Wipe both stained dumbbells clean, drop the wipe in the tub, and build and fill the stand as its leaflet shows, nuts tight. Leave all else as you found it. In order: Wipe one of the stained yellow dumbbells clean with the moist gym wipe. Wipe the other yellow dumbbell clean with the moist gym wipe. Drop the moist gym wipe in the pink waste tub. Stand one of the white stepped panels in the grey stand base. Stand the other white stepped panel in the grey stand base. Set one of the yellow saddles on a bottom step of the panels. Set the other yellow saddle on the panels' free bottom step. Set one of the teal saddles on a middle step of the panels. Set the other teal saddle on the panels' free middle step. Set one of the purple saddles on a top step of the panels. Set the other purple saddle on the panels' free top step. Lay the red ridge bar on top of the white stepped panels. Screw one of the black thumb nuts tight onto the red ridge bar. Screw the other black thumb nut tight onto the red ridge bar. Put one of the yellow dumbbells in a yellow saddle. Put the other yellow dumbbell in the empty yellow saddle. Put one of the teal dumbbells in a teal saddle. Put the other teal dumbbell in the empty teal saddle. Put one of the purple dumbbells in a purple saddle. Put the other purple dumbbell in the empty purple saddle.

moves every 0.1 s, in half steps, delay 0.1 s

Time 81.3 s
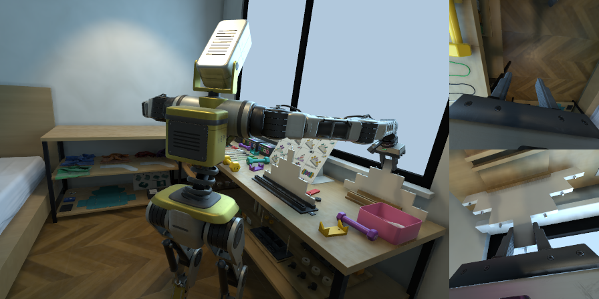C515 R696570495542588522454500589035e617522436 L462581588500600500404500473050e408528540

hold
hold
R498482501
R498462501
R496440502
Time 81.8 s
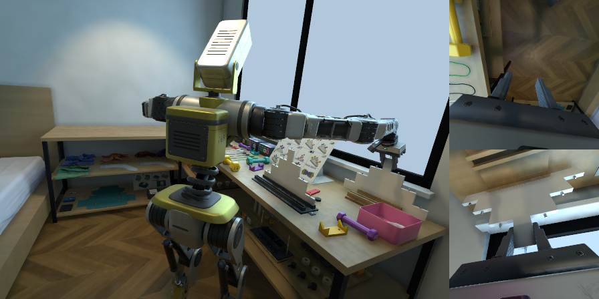C515 R696568495542588522454500589035e617521436 L462581588500600500404500473050e408528540

R488430503500498500500
R468426507500494500500
R452428510502492499500
R437430515503488501500
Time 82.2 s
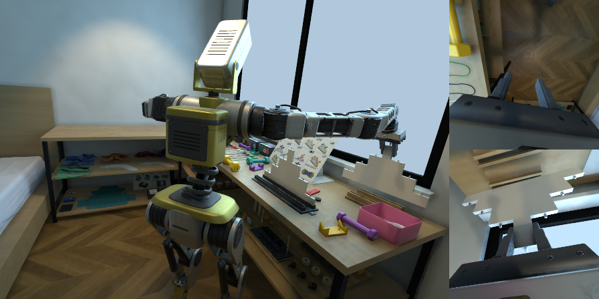C515 R691553496541588523451500587035e617517435 L462581588500600500404500473050e408528540

R427430517503486501500
R419434520500484500500
R414442522500484500500
R409450522503484501500
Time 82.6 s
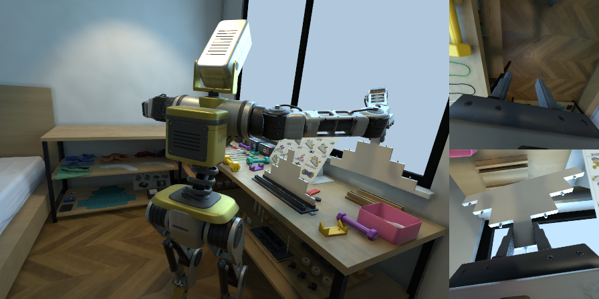C515 R674538500538588527442500581035e617514428 L462581588500600500404500473050e408528540

R406456524503482501500
R403462523500480500500e499486492
R399468524500480500500
R399472524501482502500
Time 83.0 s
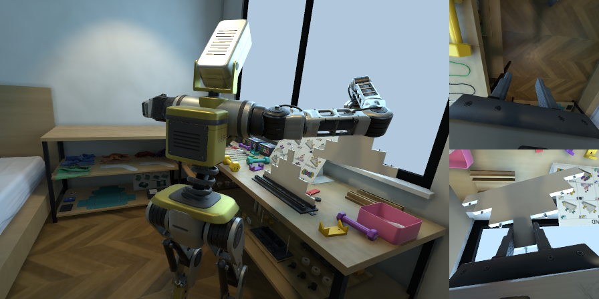C515 R654529505534588533431500573035e617512424 L462581588500600500404500473050e408528540

R399472524501482502500
R400470526501480502500
R400470526503480501500
R397470525503480501500
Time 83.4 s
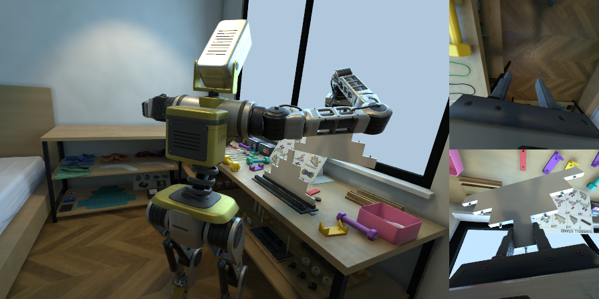C515 R632523510528588538422498562035e617510426 L462581588500600500404500473050e408528540

R398470522500482500500
R399470524500482500500
R399470524501480502500e493472538
R401472523501480502500e491470539
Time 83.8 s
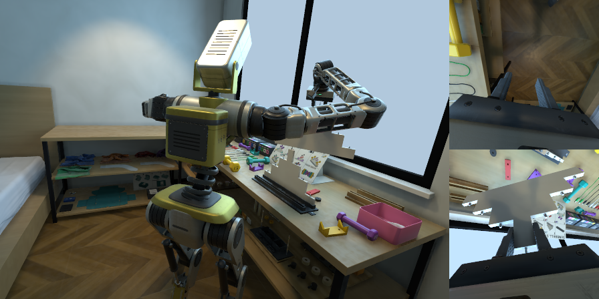C515 R609517515522588542414498550035e616506433 L462581588500600500404500473050e408528540

R400472522500482500500e488470547
R400470522500482500500e485470550
R401470523500480500500e481468552
R405470522500482500500e477468552
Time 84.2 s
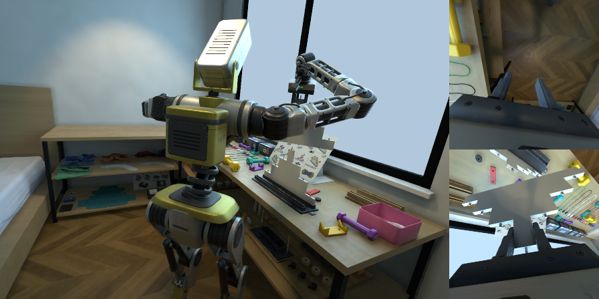C515 R587510520516588545407498537035e614500443 L462581588500600500404500473050e408528540

R413474520501484502500e475470548
R432478514501486502500
R454486509502490499500
R476492506
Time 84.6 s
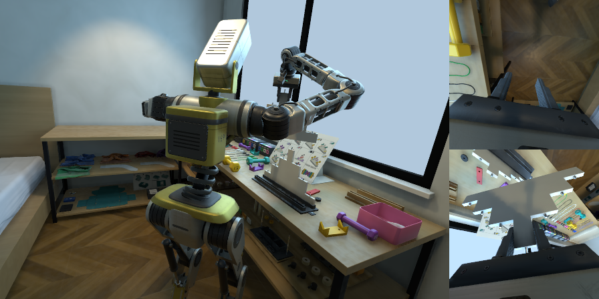C515 R570505524510588546404497526035e608493453 L461581588500600500404500473050e408528540

hold
hold
hold
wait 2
B500500506
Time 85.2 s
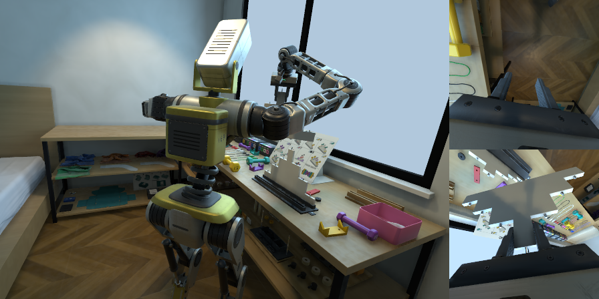C515 R568505525510588547403497525035e607492455 L462581588500600500404500473050e408528540

B500500516
B500500527
B500500537
R497498499 L497500499 B500500547
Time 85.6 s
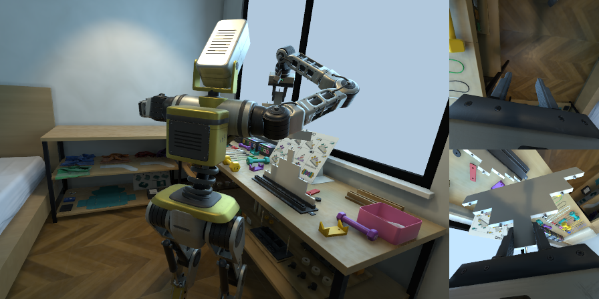C515 R564505528508588547402497521035e607492461 L455581586500600500405500468050e403528536

B500500556
R498498501 B500500563
R498498500 B500500569
L498500500 B500500573
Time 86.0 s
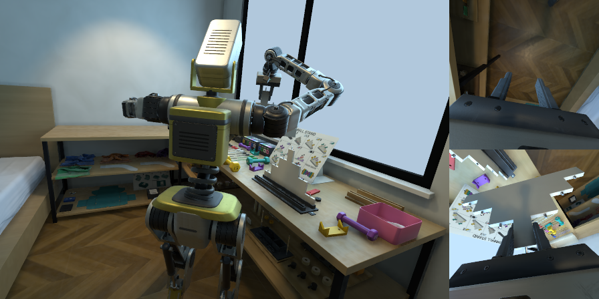C515 R548505540500588548400497504035e601492480 L431581579500600500412500453050e388528520

B500500575
B500500576
B500500576
B500500574
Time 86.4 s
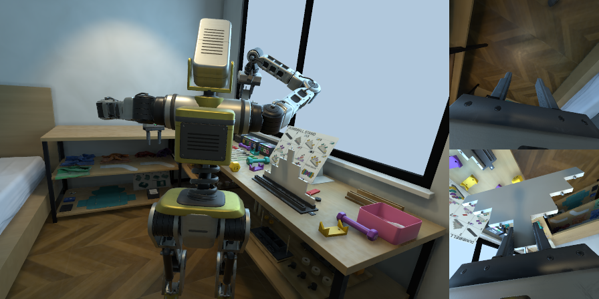C515 R523505551489588546402497481035e589492506 L400581562500600500425500434050e372528495

B500500570
B500500564
B500500557
L502500501 B500500549
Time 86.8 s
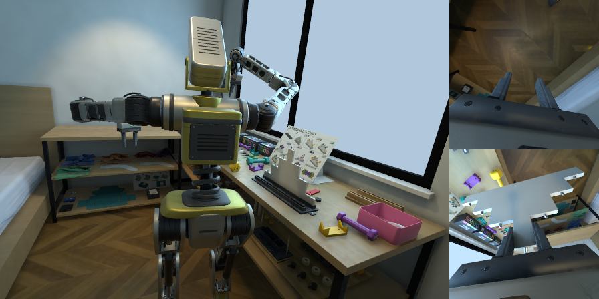C515 R498505557479588543408497460035e572492526 L375581540500600500441500419050e363528469

B500500540
B500500529
L502500501 B500500518
R503498499 B500500508
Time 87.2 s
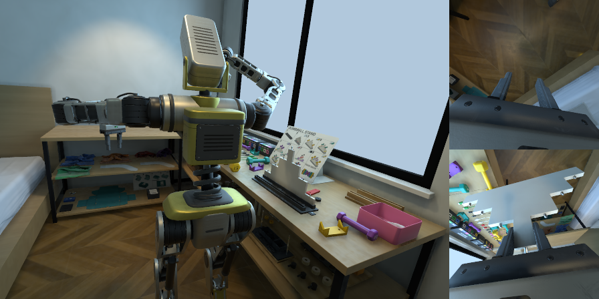C515 R483505557474588540414497449035e560492536 L364581525500600500452500412050e360528453

R504498500 L502500501
hold
hold
hold
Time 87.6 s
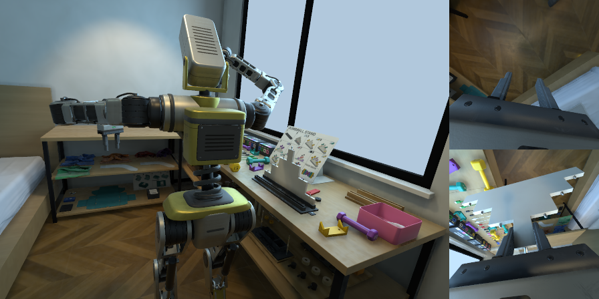C515 R482505557473588539415497448035e560492537 L363581524500600500453500412050e360528452

hold
B505500500
B515500500
B528500499
B539500499
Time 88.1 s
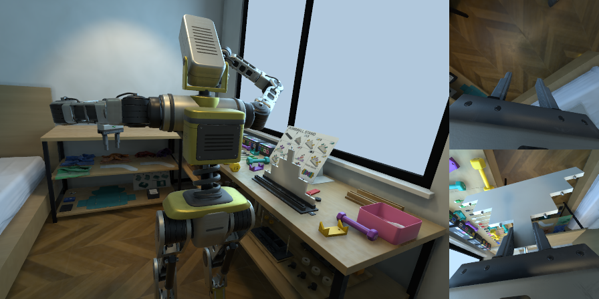C515 R481505559473588540415497448035e558492540 L362581526500600500453500412050e359528454

B547500499
B554500499
B560500499
B563500499
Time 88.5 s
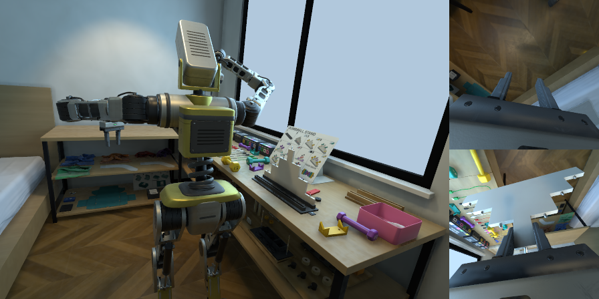C515 R474505578473588540415497448035e551492558 L354581545500600500453500412050e351528473

B564500499
B563500499
B559500499
B553500499
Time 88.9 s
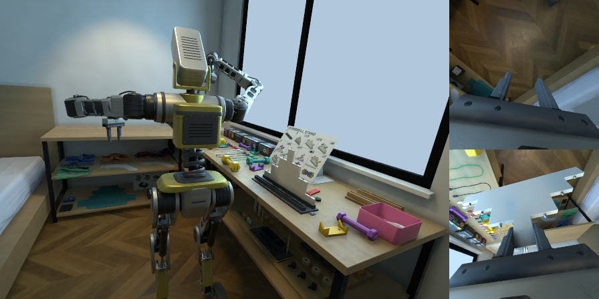C515 R463505604473588540414497448035e540492584 L344581572500600500452500412050e341528500

B546500499
B537500499
B526500500
B514500500
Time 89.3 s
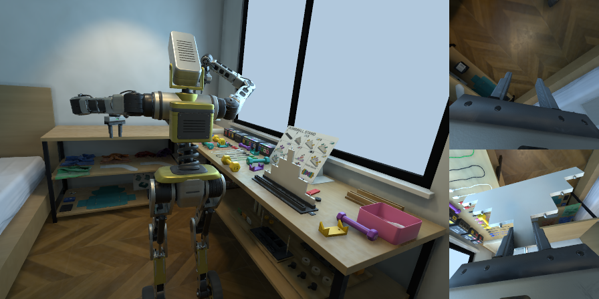C515 R455505624474588539414497449035e533492603 L336581592500600500452500412050e333528520

B504500499
B500500495
B499500489
B500500483
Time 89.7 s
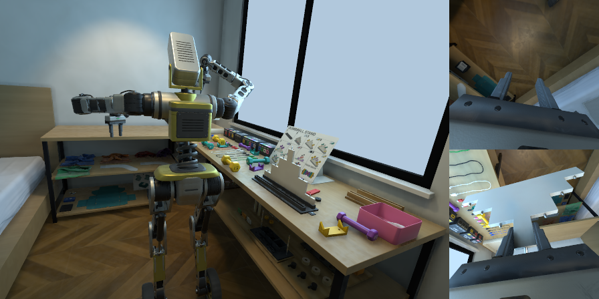C515 R455505627474588540414497449035e532492606 L335581596500600500452500412050e331528524

B500500476
R503498499 L502500501 B501500470
B501500464
B500500459
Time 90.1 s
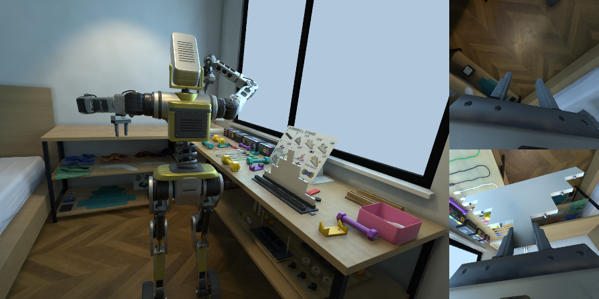C515 R463505627477588542411497455035e539492601 L342581604500600500446500416050e333528533

B500500453
B500500448
L502500502 B500500443
R502498500 B500500439
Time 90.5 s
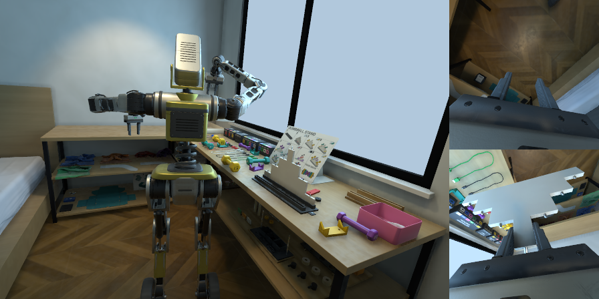C515 R480505625483588544405497469035e551492588 L356581620500600500434500425050e337528551

B500500434
B500500430
B500500427
B500500425
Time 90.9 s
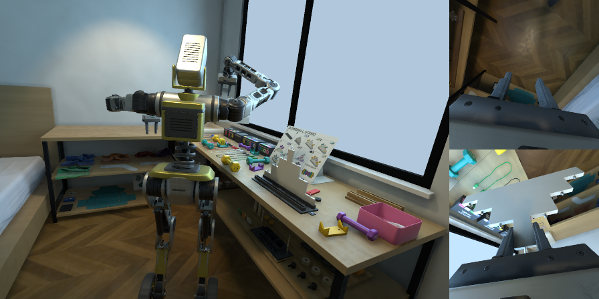C515 R503505618492588547401497488035e565492568 L381581639500600500420500440050e348528574

B500500423
B500500420
B500500418
B500500418
